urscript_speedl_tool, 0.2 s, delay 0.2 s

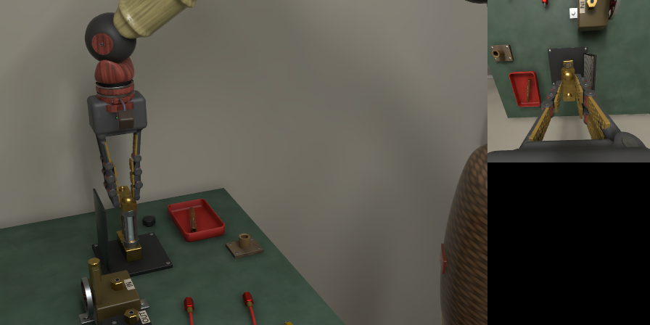R -209 519 1004, 1 100 -1, -92 1 -39, 25. Camera 654, 1 42 91, 100 -1 0

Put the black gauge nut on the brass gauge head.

speedl(in_tool([0.002, -0.006, -0.008, 0.00, 0.00, 0.00]), a=5)
rq_move(183)
